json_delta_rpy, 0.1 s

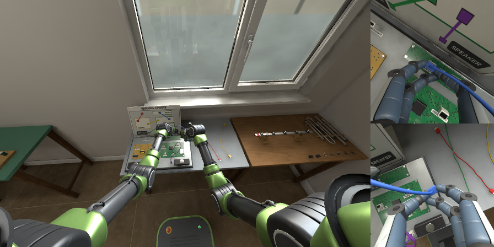R 637 -70 909, 33 -15 -93, -31 -95 5, 0, tips 0 -12 144, 12 15 146, -12 -7 140. L 738 96 825, 27 26 -93, 49 -87 -9, 0, tips 0 9 142, 12 -18 148, -12 6 141. Base. Camera 114 -6 1668, 67 -5 -74, -7 -100 0

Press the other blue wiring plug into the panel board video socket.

{"left": {"position": {"x": -0.2, "y": 1.2, "z": -0.2}}}
